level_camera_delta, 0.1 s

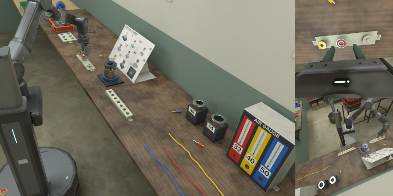R -414 822 1694, 1 100 0, 52 -1 -85, 60. Base. Camera 911, 5 58 81, 100 -8 0

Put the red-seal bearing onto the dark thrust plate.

R495505506501500500500 B500500500
